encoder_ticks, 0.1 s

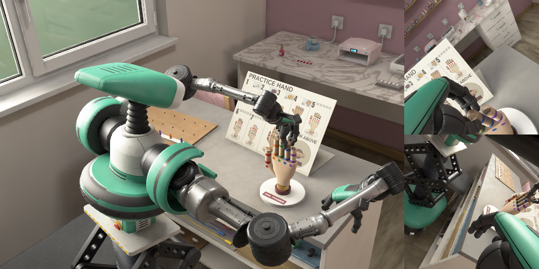R joints 122 95 -100 79 -57 113 82, 330 -529 175, 1 0 -100, -6 100 0, 65, tips 15 7 124, 24 87 126, 7 87 125, -10 41 66, -21 39 60. L joints 120 -17 -92 67 73 -90 88, 477 -218 221, 4 1 -100, -100 -8 -4, 10, tips 15 -34 125, 24 -59 125, 7 -59 126, -10 -43 56, -22 -42 51. Torso joints 237. Base. Camera -523 -998 1037, 54 66 -52, 75 -65 -5
3440,3133,915,2952,1402,3333,2986,65,15,7,124,24,87,126,7,87,125,-10,41,66,-21,39,60,3411,1860,1002,2816,2881,1026,3053,10,15,-34,125,24,-59,125,7,-59,126,-10,-43,56,-22,-42,51,237,0,0,2048

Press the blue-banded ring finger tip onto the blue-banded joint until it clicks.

3440,3133,915,2951,1402,3333,2985,66,15,7,124,24,87,126,7,88,125,-10,41,66,-21,39,59,3410,1858,1002,2814,2881,1027,3053,12,15,-33,125,24,-61,125,7,-61,126,-10,-43,56,-21,-41,51,237,0,0,2048
